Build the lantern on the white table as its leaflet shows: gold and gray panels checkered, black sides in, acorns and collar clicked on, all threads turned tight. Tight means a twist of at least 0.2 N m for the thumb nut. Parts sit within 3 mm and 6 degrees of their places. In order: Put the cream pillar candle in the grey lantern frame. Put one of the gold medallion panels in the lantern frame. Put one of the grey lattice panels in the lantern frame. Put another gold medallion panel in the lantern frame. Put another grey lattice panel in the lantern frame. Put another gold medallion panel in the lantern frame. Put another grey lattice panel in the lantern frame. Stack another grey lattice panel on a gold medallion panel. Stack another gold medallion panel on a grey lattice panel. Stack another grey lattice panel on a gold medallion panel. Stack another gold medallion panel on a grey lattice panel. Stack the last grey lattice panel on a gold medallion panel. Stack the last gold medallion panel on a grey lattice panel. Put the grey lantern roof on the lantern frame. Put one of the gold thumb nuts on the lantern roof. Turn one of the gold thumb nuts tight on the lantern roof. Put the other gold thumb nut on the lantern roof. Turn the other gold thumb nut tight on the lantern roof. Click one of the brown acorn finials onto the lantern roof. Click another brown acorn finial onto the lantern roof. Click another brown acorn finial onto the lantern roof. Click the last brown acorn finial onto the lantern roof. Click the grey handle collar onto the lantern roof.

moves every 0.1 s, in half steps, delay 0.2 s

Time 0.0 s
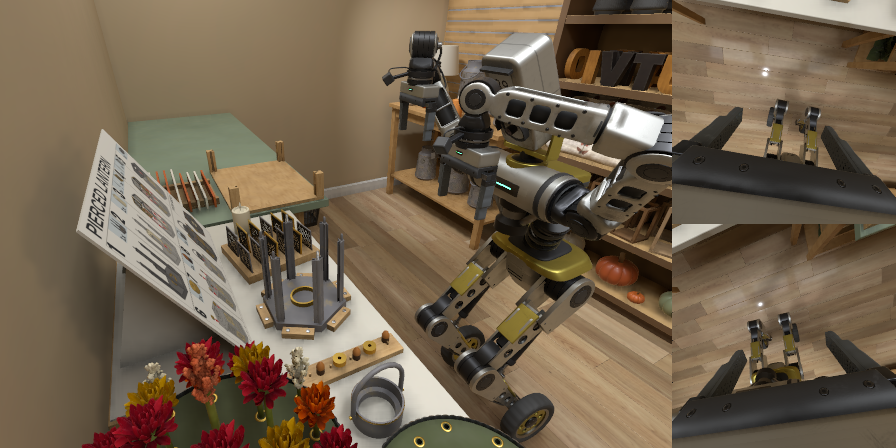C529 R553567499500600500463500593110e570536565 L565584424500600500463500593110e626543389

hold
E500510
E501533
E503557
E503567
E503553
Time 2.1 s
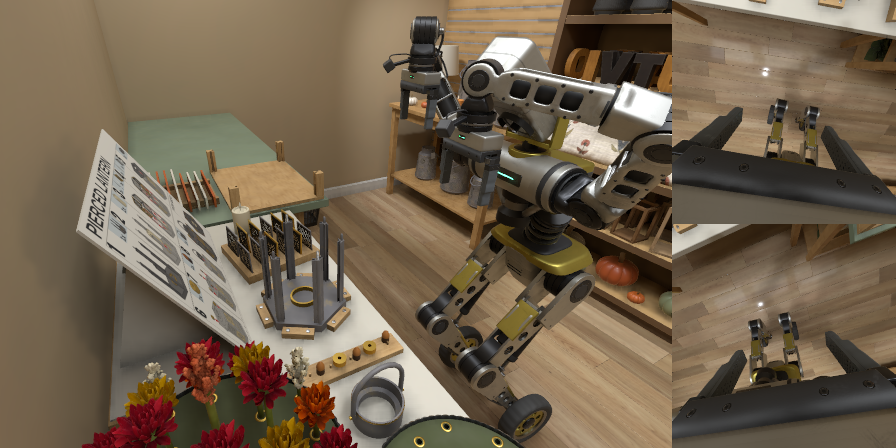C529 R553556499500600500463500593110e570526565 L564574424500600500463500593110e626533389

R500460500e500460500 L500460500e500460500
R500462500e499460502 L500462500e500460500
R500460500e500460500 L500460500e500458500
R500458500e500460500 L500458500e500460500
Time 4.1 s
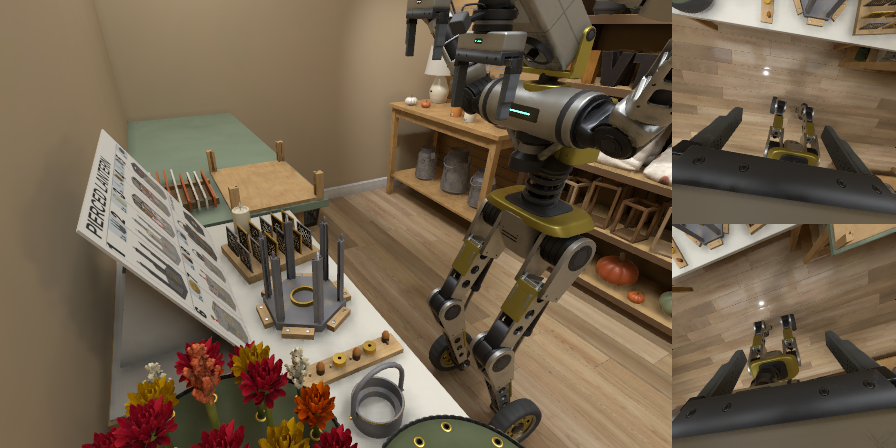C529 R553519499500600500463500593110e570487565 L565537424500600500463500593110e626495389

hold
B502500500
B509500502
B520500506
B532500509
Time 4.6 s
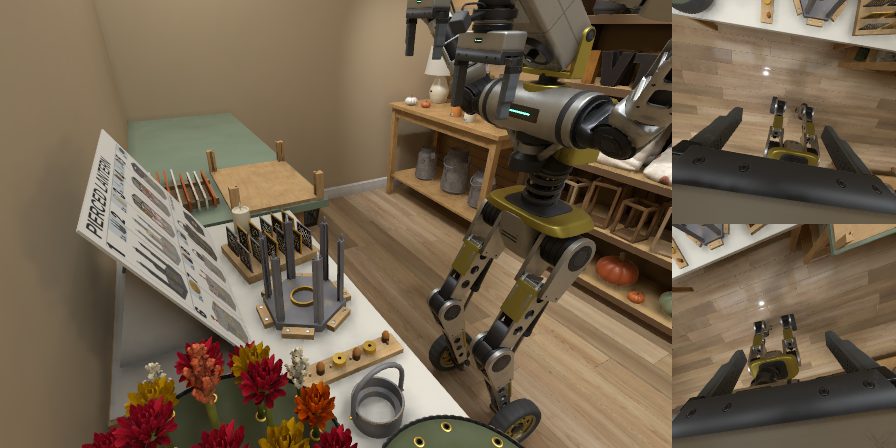C529 R552519499500600500463500593110e570488565 L564536424500600500463500593110e626495389

B543500511
B552501513
B559501515
B563501517
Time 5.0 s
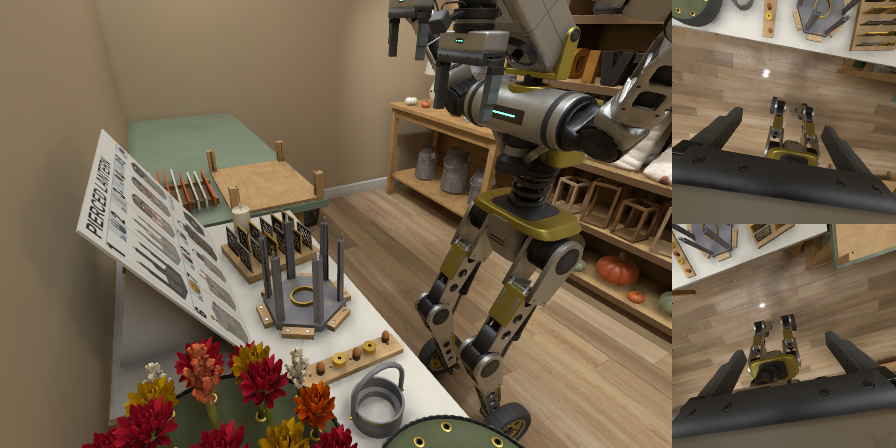C529 R538519491500600500461500592110e557488559 L552536416500600500460500592110e617495384

B565501518
B565501517
B563501516
B559501515
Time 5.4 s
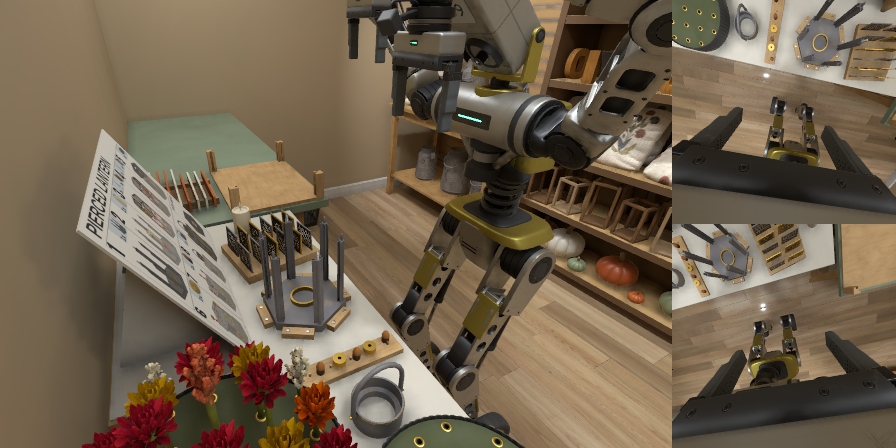C529 R513519475500600500456500590110e529488545 L531536401500600500456500590110e598495373

B552501514
B543501512
B533500509
B522500506
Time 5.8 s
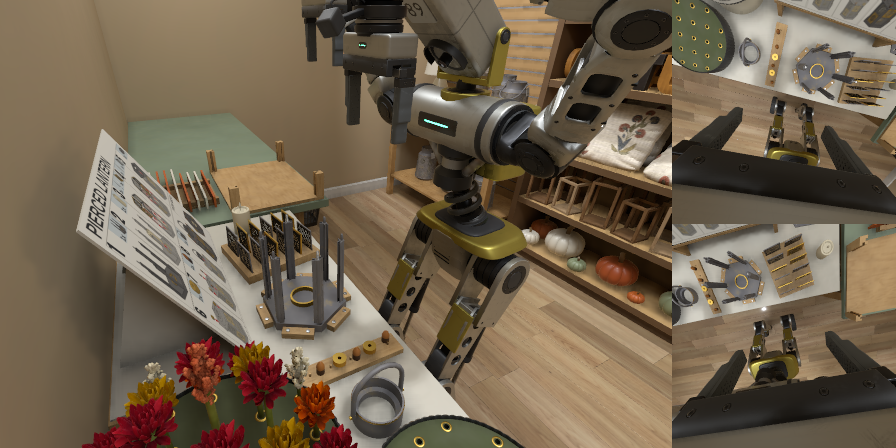C529 R489519459500600500452500588110e499488527 L511536386500600500451500587110e577495359

B510500503
hold
hold
hold
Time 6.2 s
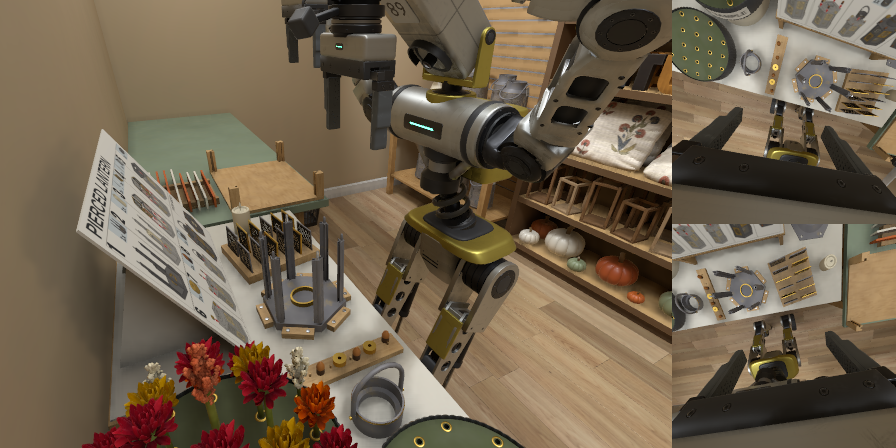C529 R484519455500600500451500587110e493488523 L506536382500600500450500587110e573495356

hold
hold
hold
R486522508500502500497 L518510485500498500500
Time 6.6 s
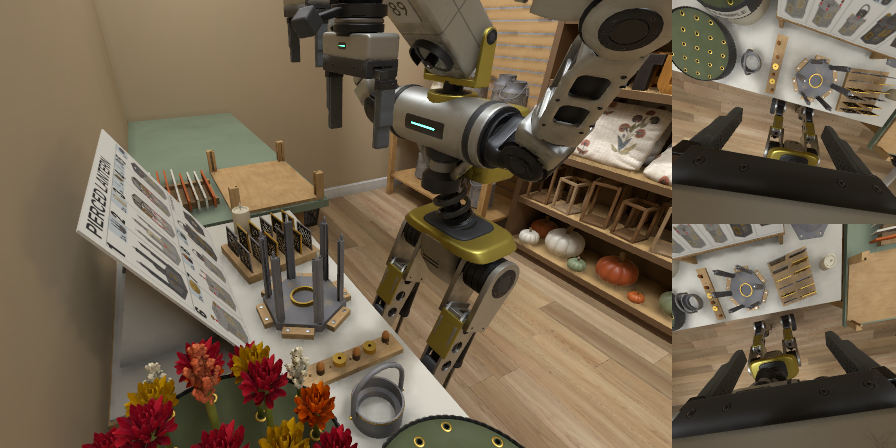C529 R485519455500600500451500587110e493488523 L507536382500600500451500587110e573495356

R469550519500504500492 L536524467500494500500
R452578529500508500500e458548539 L556538448500490500500
R441594536500510500495 L570546436500488500500
R435604539500512500500 L578550429500488500500e584554455
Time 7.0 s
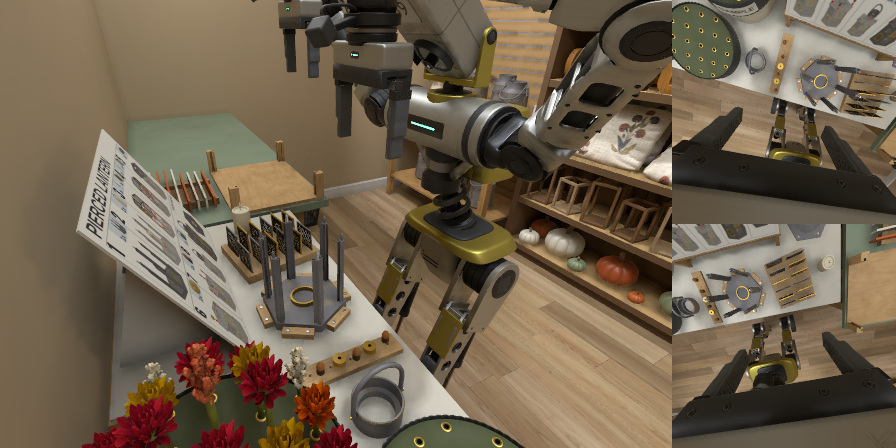C529 R479529459500600500454500589102e488493528 L514541376499600500447500585110e581499350

R432606540500510500495 L580552425501488498500
R434606541500510500500 L582552426499488497500e578586458
R434608541500510500494e470572538 L579552427498488499500
R434606541502512501500 L572548435498488499500
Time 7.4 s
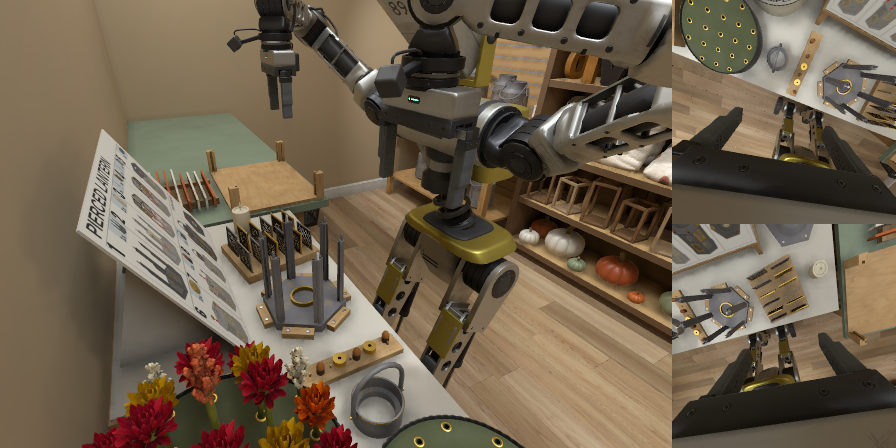C529 R466549466500600500460500592092e482503535 L529551362499600501440499580110e595509343

R434606541502512501495 L562540445499490497500
R434606541499510502500e483568527 L546530457499492497500
R431606542499510502495e485570524 L533520470
R431606542500512500500e487564516 L518510485498498499500
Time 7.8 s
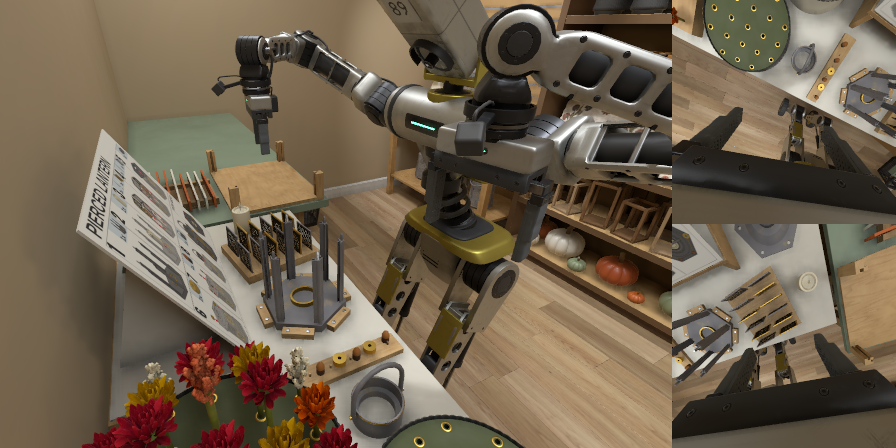C529 R452572475501600500468500595081e476517542 L544560350500600500434499575110e610528338

R432606540500512500495e488558509
R435602539501510503500
R441596536501508503500
R460582523499506502500
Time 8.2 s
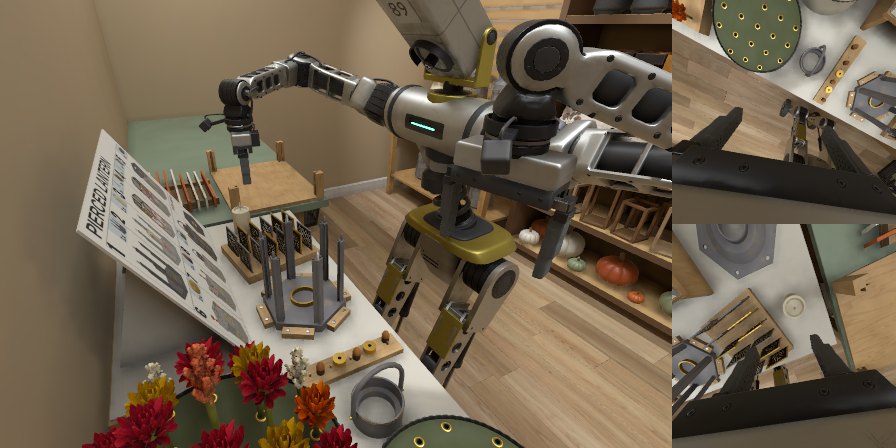C529 R438595483501600500475500597071e473531546 L547562347500600500433500574110e613534338

R478564511
R492538502
R498518499
hold
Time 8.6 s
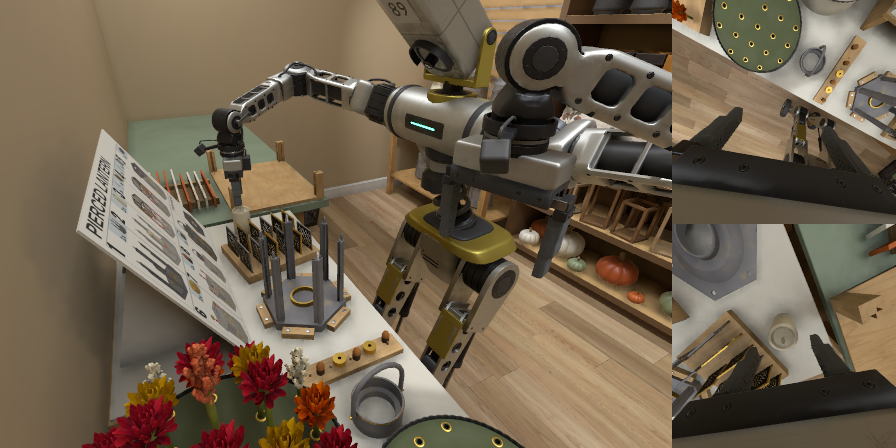C529 R430612488500600500479500598071e471538545 L547562347500600500433500574110e613534338

hold
hold
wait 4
R500520500501502498500
R501540498e492520493
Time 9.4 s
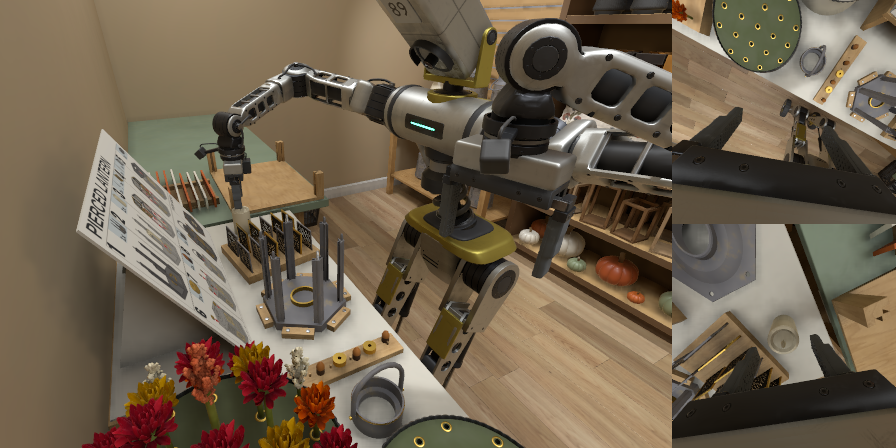C529 R430613488500600500479500598071e471538544 L547562347500600500433500574110e613534338

R501544498e493526496 Le496506498
R502534501
R500518500
R500506500500500500473
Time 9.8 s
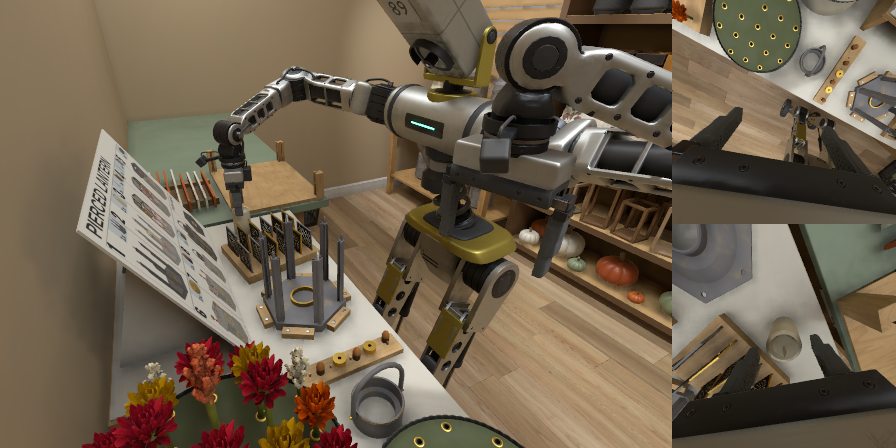C529 R430619487501600500480500598071e469541543 L547562347500600500433500574110e613534338

R500502500
R500502500
hold
hold
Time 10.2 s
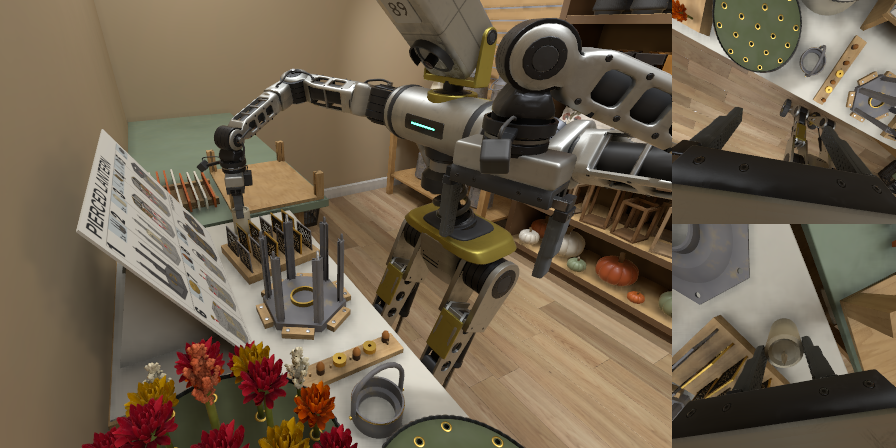C529 R430621488501600500480500598049e469542543 L547562347500600500433500574110e613535338

R501474498500500500494
R503442495
R511408481
R524390465
R533386448
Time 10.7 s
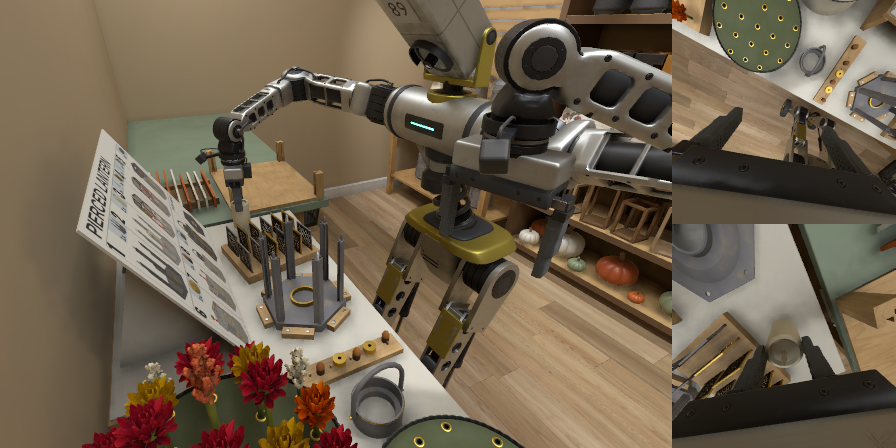C529 R431613487501600500480500598049e470541544 L547562347500600500433500574110e613535338

R540392435e490454469
R546400425e486448458
R552406419500500500500e486450451
R553412415e486450442
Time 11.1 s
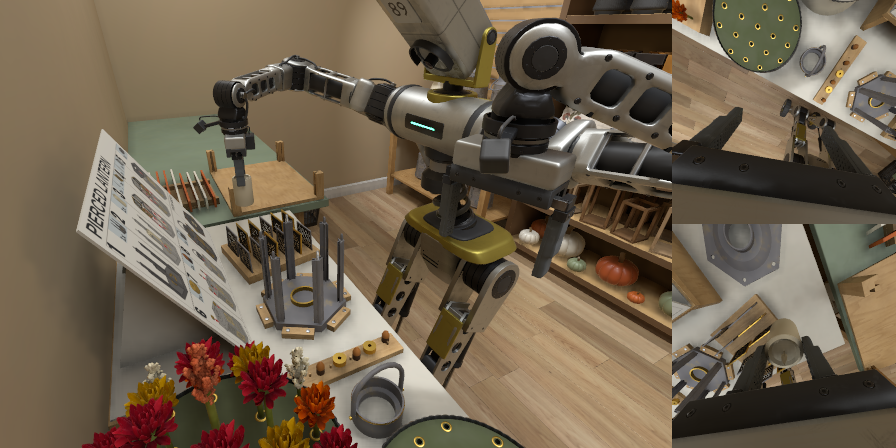C529 R438590475500600500480500598049e469533541 L547562347500600500433500574110e613535338

R554416414e489446432
R557422408e493446425
R560432403e495450417
R563444398e500454409
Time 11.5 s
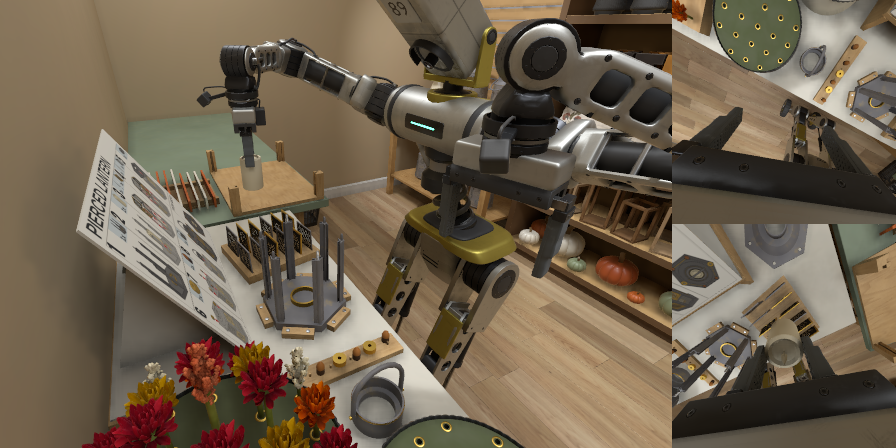C529 R450571457500600501480499598049e467522529 L547562347500600500433500574110e613535338

R567458395e506458403
R569474392e509466397
R570488390e512476395
R570510390e516488392
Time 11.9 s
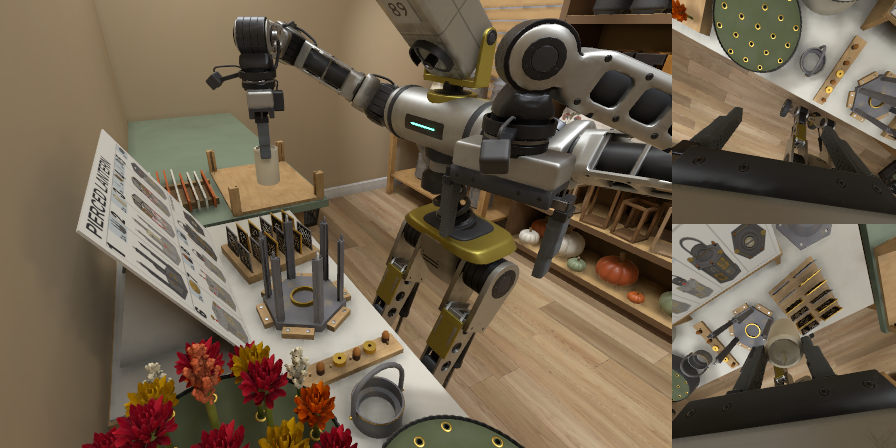C529 R465560435500600501480499598049e467512509 L547562347500600500433500574110e613535338

R564532396e518502396
R551568421e509520418
R532602447e497536443
R514624475e484548466
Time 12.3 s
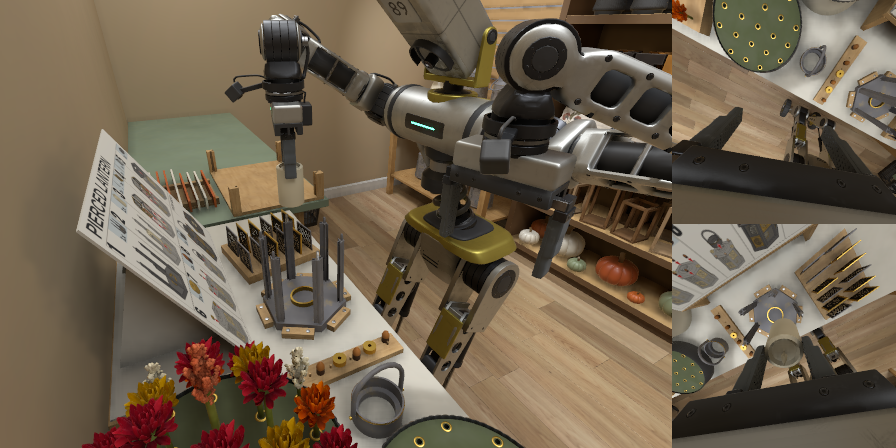C529 R481566411500600501480499598049e471510482 L547562347500600500433500574110e613535338

R503632495e480552482
R499630502
R498620504
R499598502
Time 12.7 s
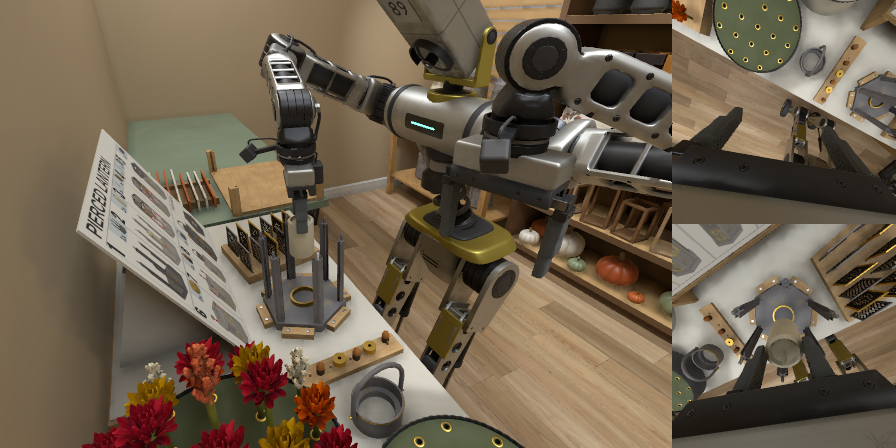C529 R483590407500600501480500598049e469518476 L547562347500600500433500574110e613535338

R500572500
R500542500
R497518501
R499504502
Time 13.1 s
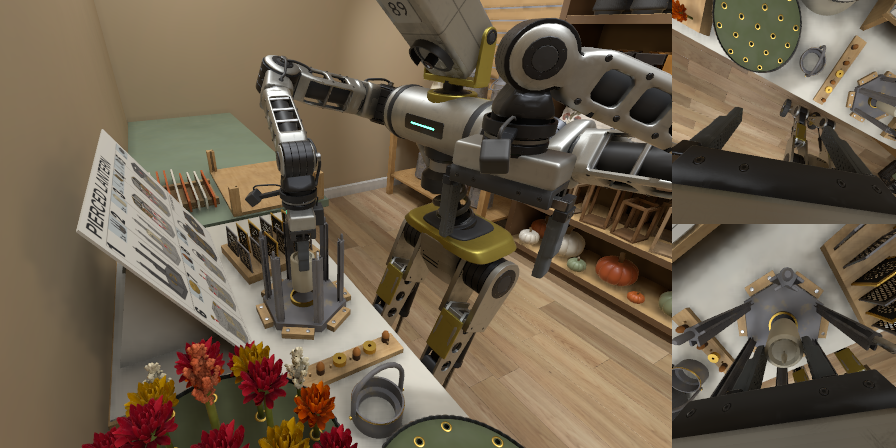C529 R483610407500600500480500598049e466529473 L547562347500600500433500574110e613535338

hold
R500500500
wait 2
R500498500
hold
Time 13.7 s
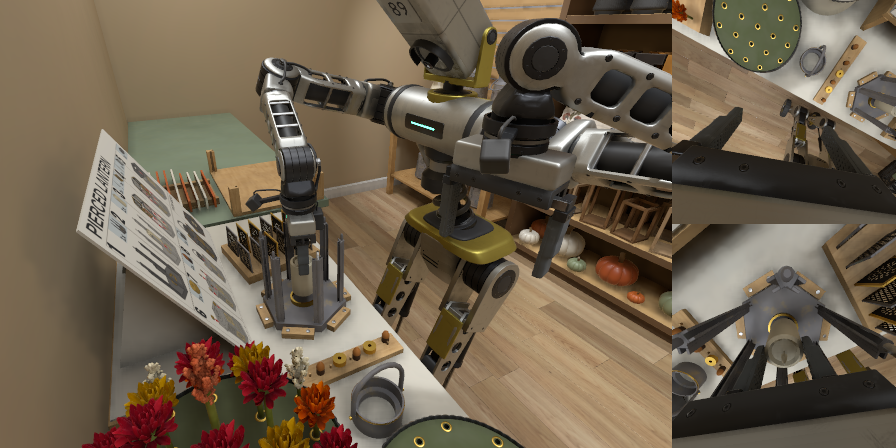C529 R482611408500600500480500598049e466530473 L547562347500600500433500574110e613535338

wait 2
R500502500
R501506498
R501510498
R501512498499498502500
R500512500
R502512501500500500500
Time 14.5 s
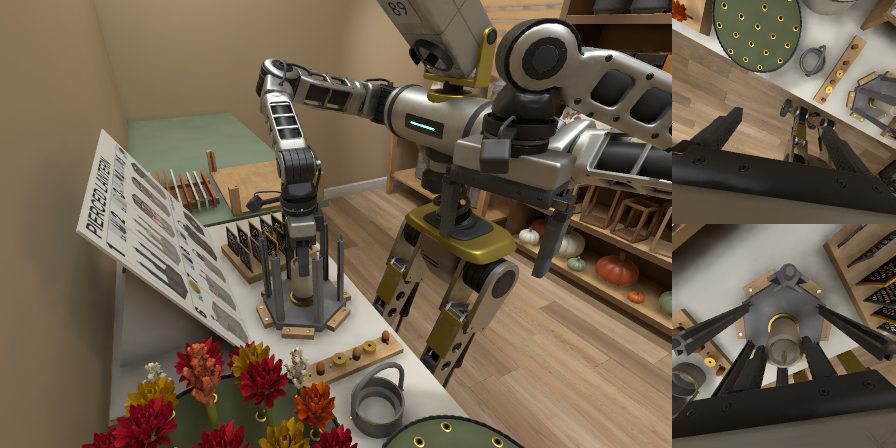C529 R482612407500600500480500598049e466531472 L547562347500600500433500574110e613535338

R502512501
R500510500
R500510500
R500510500
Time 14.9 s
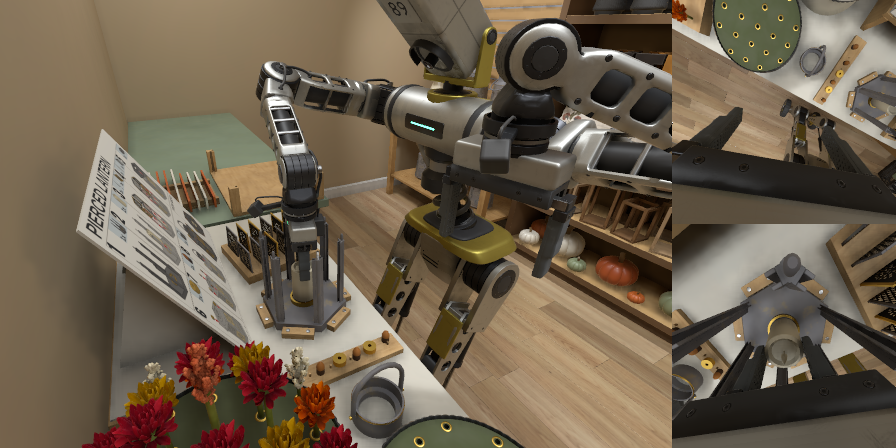C529 R483614407500600500479500598049e466532472 L547562347500600500433500574110e613535338

R500508500
hold
R500502500
hold
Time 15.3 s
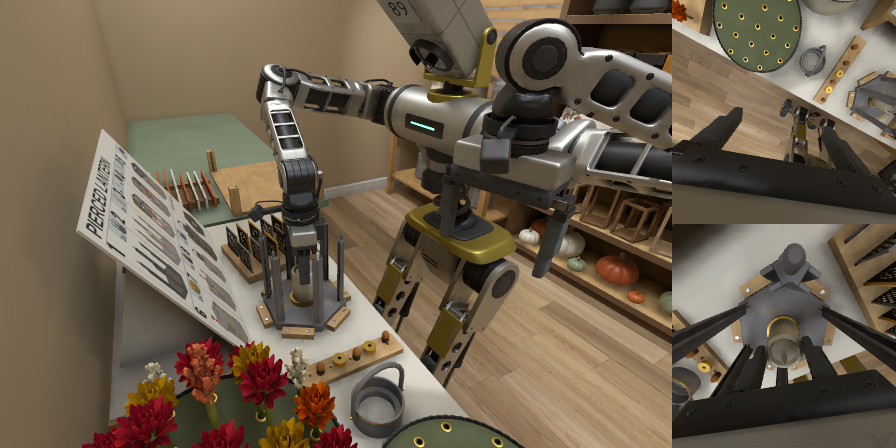C529 R483616407500600500479500598049e466533471 L547562347500600500433500574110e613535338

hold
R500502500500500500515
R500496500
R500476500
R500446500e504466509
R500414500e507450516
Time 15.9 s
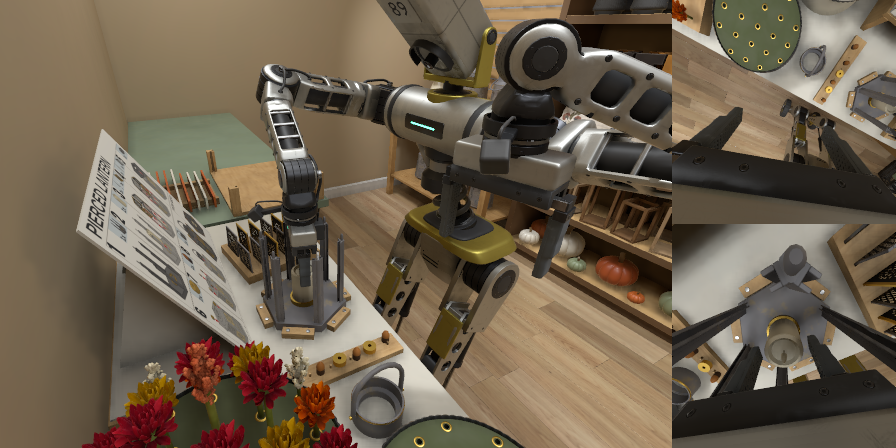C529 R483616407500600500479500598064e466533471 L547562347500600500433500574110e613535338

R500392500e509446521
R498382504e512444525
R496382511500506500493e512446527
R486402542500522500500e504450555
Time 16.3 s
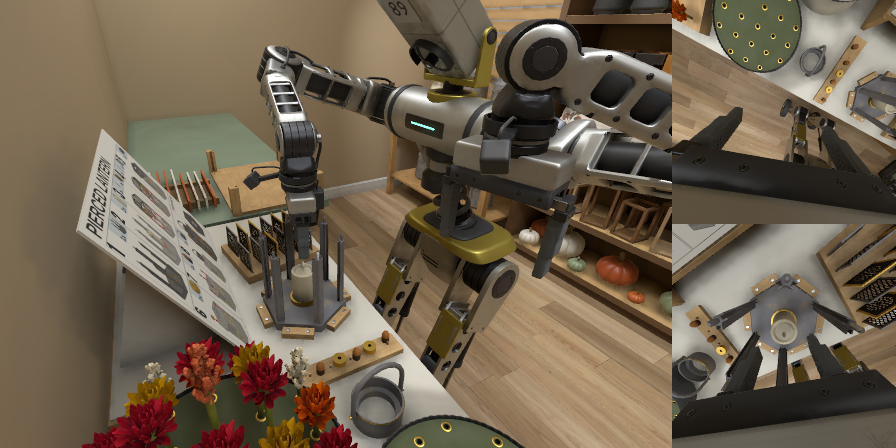C529 R483596407500600500479500598064e467524475 L547562347500600500433500574110e613535338

R476428576500538500492e498458583
R467462601500550500500e493472604
R463492612501556498492e493486613
R464518615501558498500
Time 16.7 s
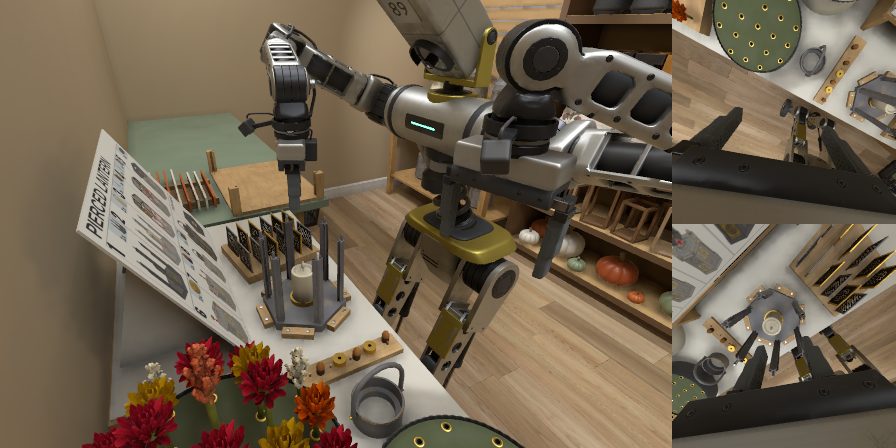C529 R479577419499600499499501600049e468513487 L547562347500600500433500574110e613535338

R465538613503558499494
R466554607502554501500
R467564601500550500493
R470574595500548500500e508538584
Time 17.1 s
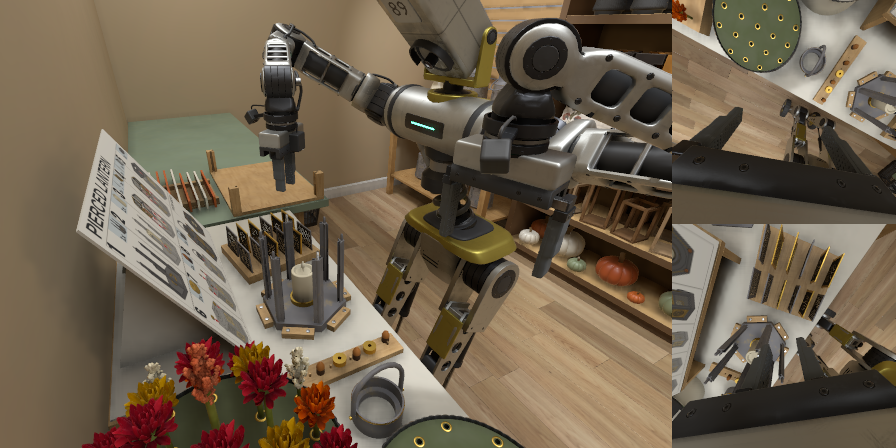C529 R470584446500600500545500589035e467515516 L547562347500600500433500574110e613535338

R471580589501544498495e508552577
R474578581502540501500e507570575
R477576574502536501500e511574568
R486566550502526501500e508552543
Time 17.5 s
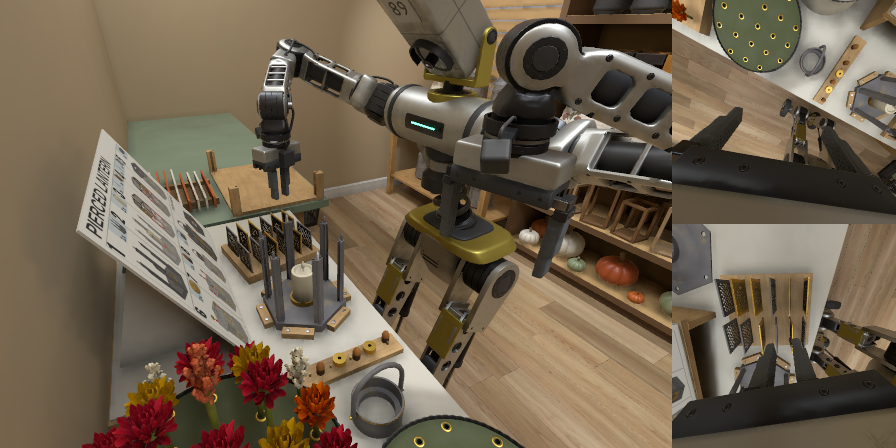C529 R464598463500600499569500572023e468522530 L547562347500600500433500574110e613535338

R493554526500514500500e502536517
R496536507e497528505
R497518501e497518501
R500506500e498510499
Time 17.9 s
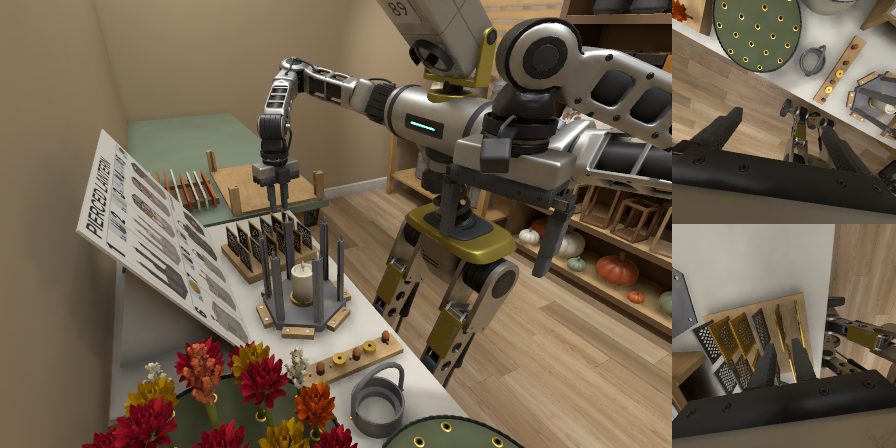C529 R461612472500600500580500560023e469536541 L547562347500600500433500574110e613535338

hold
hold
hold
hold
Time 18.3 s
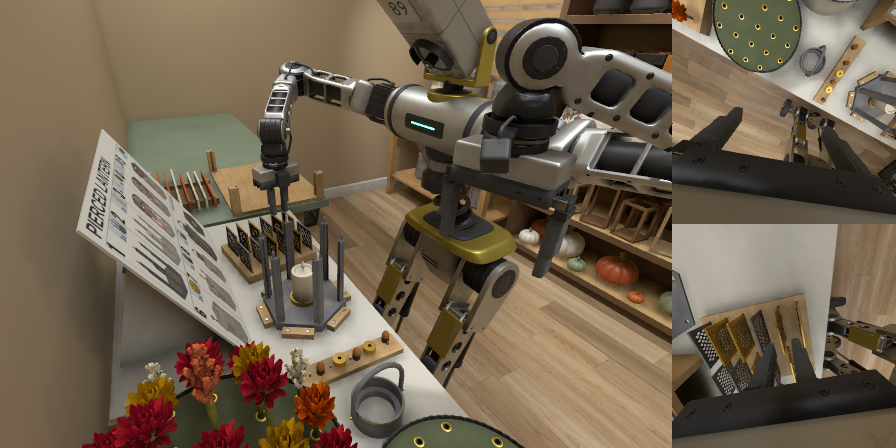C529 R461613472500600500580500560023e468537541 L547562347500600500433500574110e613535338

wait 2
R498516499
R498530499500502500500
R498530499
R500520500
R502510501
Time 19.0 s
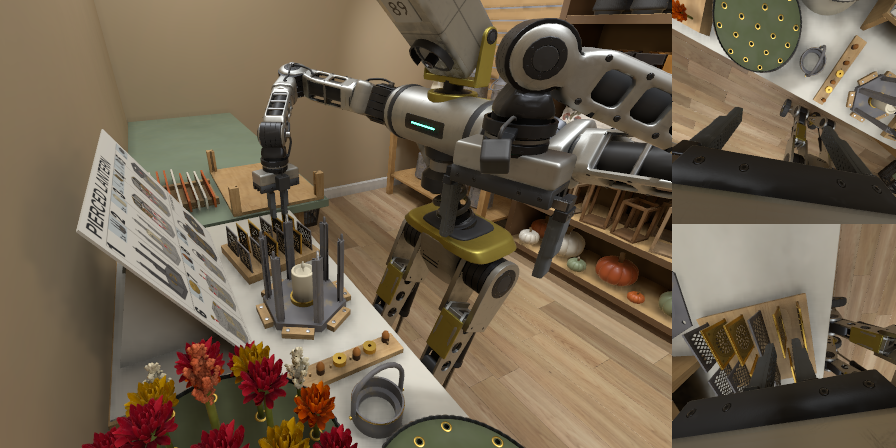C529 R461617472500600500580500560023e468539540 L547562347500600500433500574110e613535338

R500502500500500500477
R500500500
R500502500
R500502500
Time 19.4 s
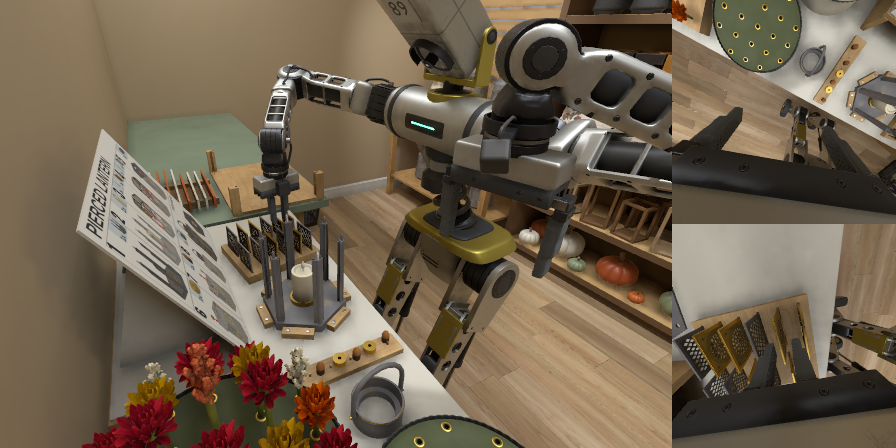C529 R461618472500600500580500559017e467539539 L547562347500600500433500574110e613535338

hold
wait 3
R500474500
R500440500
R500404500
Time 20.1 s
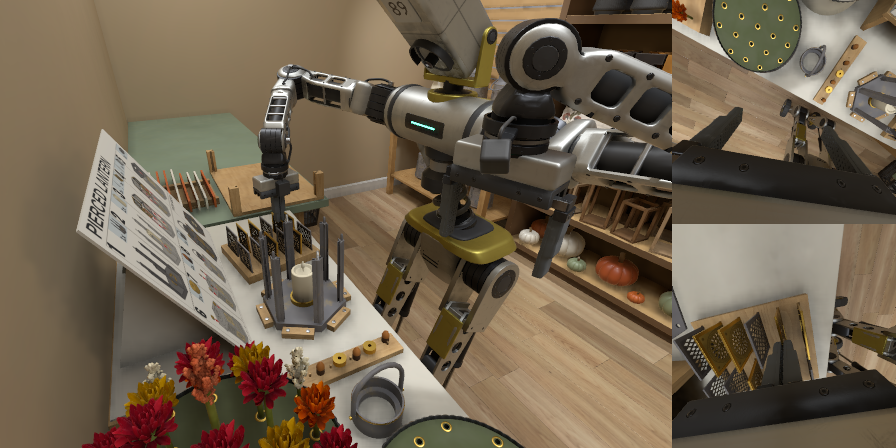C529 R461618472500600500580500559002e467539539 L547562347500600500433500574110e613535338

R502382496e514462508
R511374481e508448490
R523378462501504498500
R537392441499506497500
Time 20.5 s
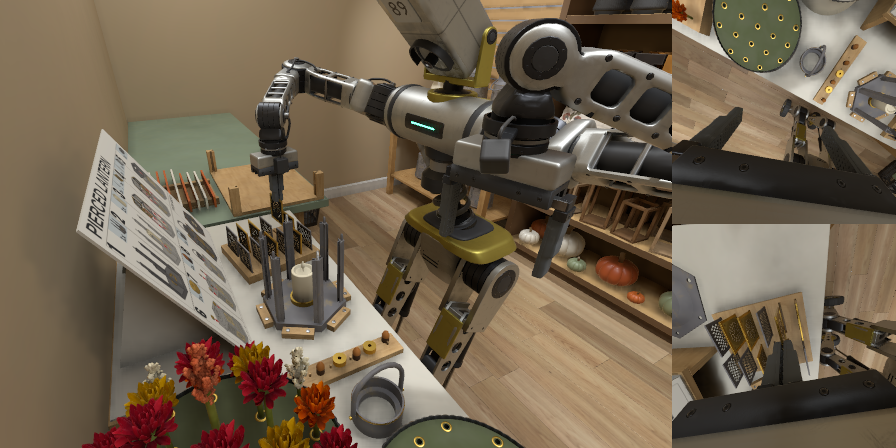C529 R461597471500600500580500559002e470531542 L547562347500600500433500574110e613535338

R550406422496506498500
R557420408496506498500e489434416
R563432402496508498500e495434406
R566446397496510498500e500442400
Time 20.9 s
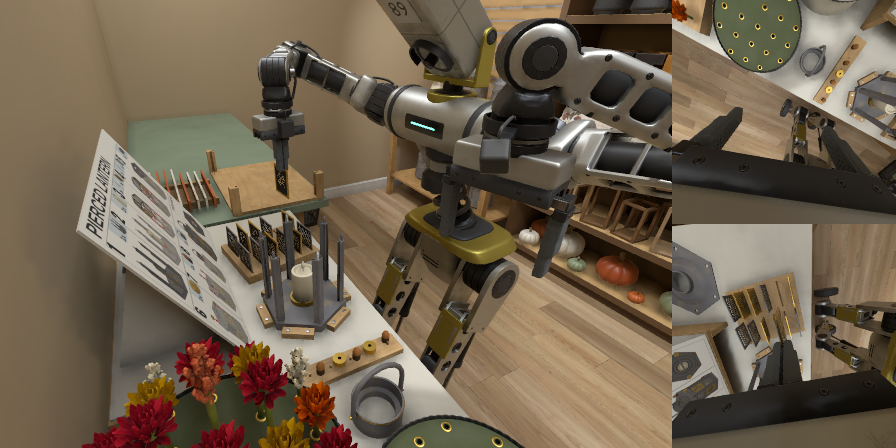C529 R470574457501600498583500556002e468518528 L547562347500600500433500574110e613535338

R568460393495510497500e506452394
R570474390495508497500e511460389
R571490388495508497500e516470388
R565514394495508497500e518484393
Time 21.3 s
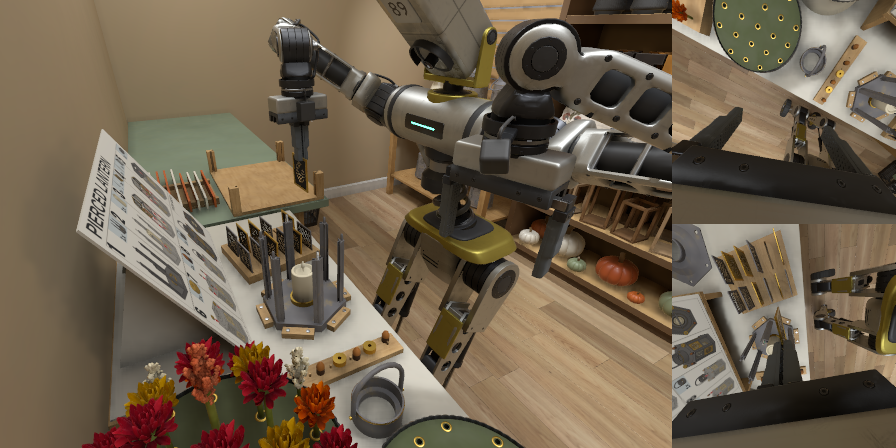C529 R483564438502600497586500551002e469509511 L547562347500600500433500574110e613535338

R555538409495508497500e515500406
R533554445
R512560479
R499542497
